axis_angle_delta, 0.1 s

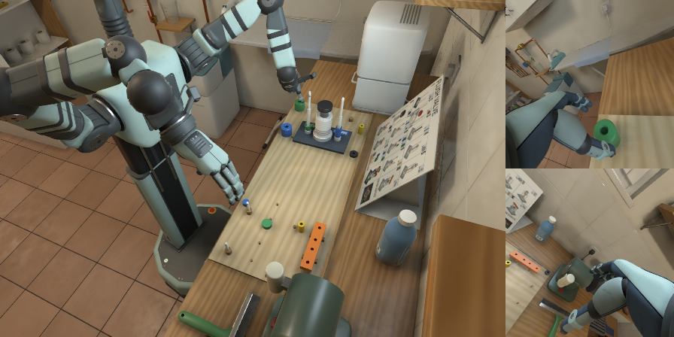R 537 -187 418, 0 0 -100, 100 0 0, 81, tips 13 -10 103, 18 89 104, 3 90 105, -11 90 102. L 294 520 82, 23 29 -93, 78 -62 0, 70, tips 13 2 104, 20 -81 105, 5 -81 105, -9 -34 55. Base. Camera 852 -433 883, -45 49 -75, 80 59 -9

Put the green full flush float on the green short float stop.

right position: 0.0 -0.1 0.0
left position: 0.3 0.3 -0.2; rotation: 0.91 -0.40 -0.14 0.2; thumb: 0.0 0.0 0.0; index: 0.0 0.0 0.0; middle: 0.1 0.0 0.0; ring: 0.0 0.0 0.0
base: 0.0 0.0 0.0
